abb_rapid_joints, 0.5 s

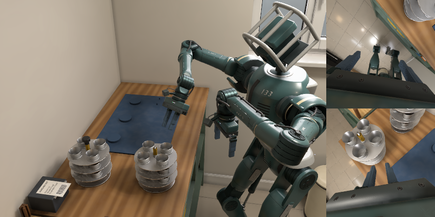R joints 109 53 -107 125 -110 56 50, 474 -133 194, 52 29 -80, 49 -87 0, 27. L joints 109 42 -89 126 110 -93 84, 329 126 234, 0 0 -100, 0 -100 0, 110. Torso joints 415. Base. Camera 839 1053 1021, -24 -83 -51, -95 30 -4
T_ROB_R: MoveAbsJ [108.5,53.2,-106.9,124.8,-109.7,55.8,50.3], vmax, fine, tool0;
T_ROB_R: g_MoveTo 26.9;
T_ROB_L: MoveAbsJ [109.1,42.2,-88.9,125.6,109.8,-93.0,84.1], vmax, fine, tool0;
T_ROB_L: g_MoveTo 110.0;
Set_torso [414.7];
Set_base [0.0,0.0,0.0];

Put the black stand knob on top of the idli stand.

T_ROB_R: MoveAbsJ [109.0,76.9,-107.6,125.2,-86.9,60.9,1.8], vmax, fine, tool0;
T_ROB_R: g_MoveTo 45.9;
Set_base [0.0,-0.1,0.0];
